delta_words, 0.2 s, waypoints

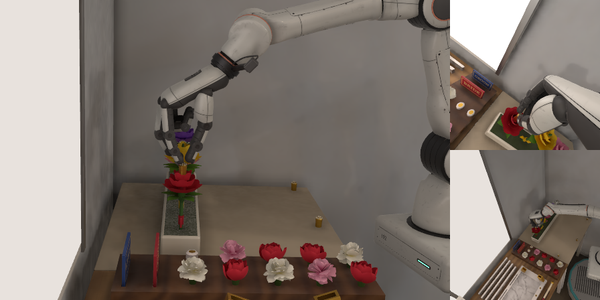R -71 327 1260, 0 100 0, -99 0 -11, 2, tips 22 54 177, 34 77 179, 9 77 178, -14 57 94, -31 56 84. Base. Camera 553, 1 24 97, 100 -5 0

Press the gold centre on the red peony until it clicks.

R down 2 close 2t500505500i500496500m500497500r500500500l500500500 B500500500
